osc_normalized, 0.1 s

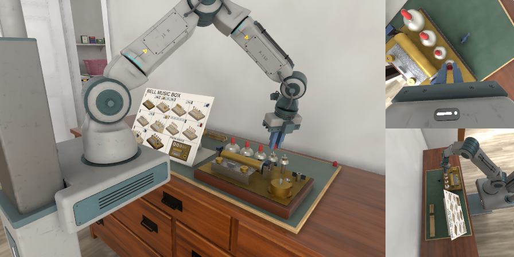R 507 -301 149, 17 22 -96, 81 -58 1, 14. Base. Camera -273 -589 462, 72 62 -31, 65 -76 0

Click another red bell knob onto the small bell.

[-0.004, 0.003, 0.000, 0.000, 0.000, 0.000, 1.00, 0.000, 0.000, 0.000]
